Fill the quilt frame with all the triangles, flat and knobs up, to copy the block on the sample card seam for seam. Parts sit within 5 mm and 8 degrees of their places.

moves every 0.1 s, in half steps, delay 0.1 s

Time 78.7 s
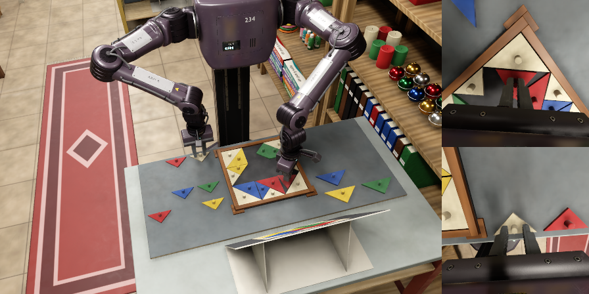C549 R467786493500600500403500476024e404679499 L547784460500600500448500414006e590675508

R502500504
L500498504500500500500
hold
hold
hold
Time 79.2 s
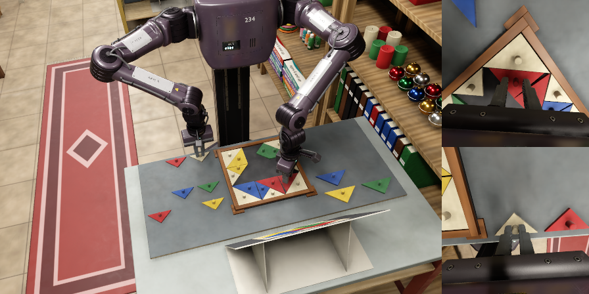C549 R467786494500600500403500476011e403680499 L547785460500600500449500414024e589675508

R499496502 L502496501
R499478502500500500497 L502478501
R505460503500500500497 L505460503500502500500
R529460506 L523462505500512500500e513470510
R558470509 L545474507500524500500e526476516
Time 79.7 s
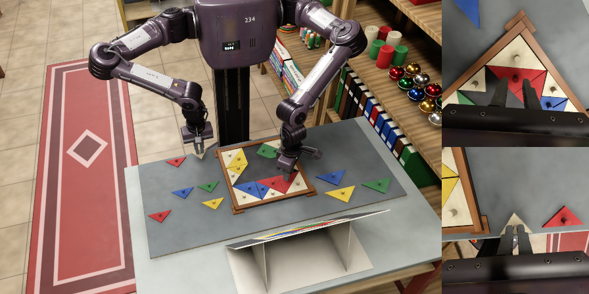C549 R468781494501600500403501476008e402678500 L548779460500600500447500415024e590673508

R587478511 L571484506500538500500e540488522
R609484513 L589490508500546500500e557502530
R622488516 L600496509500552500500e561508535
R624494520 L601502510500556500500e555516533
R619502521 L594508511500554500500e548522532
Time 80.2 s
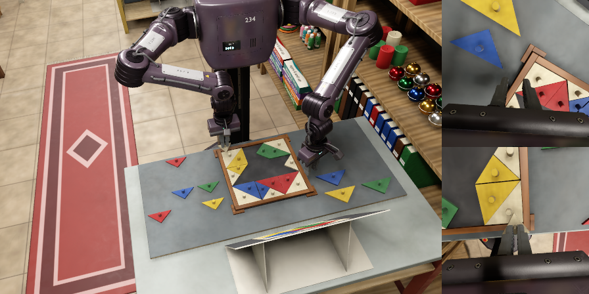C549 R495776497500600500403500476006e426676487 L570776462500600500418500443024e603670516

R607506516 L585512510500548500500e539520528
R582510512 L566514507500538500500e524512519
R555512510 L544514505500526500500e513512510
R526508504 L520508503501512498500e503514499
hold
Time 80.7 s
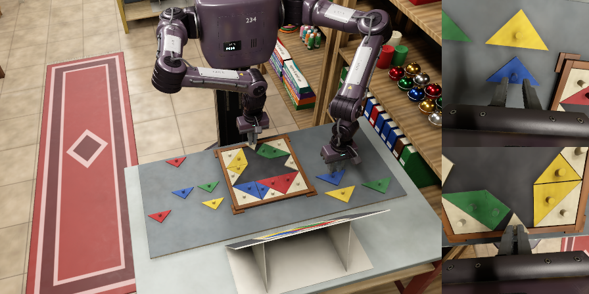C549 R519779500500600500403500476006e453679483 L589780463500600500403500475024e613674524

hold
hold
R498510503 L499506502
R497522505 L501516503
R495524504 L498518503
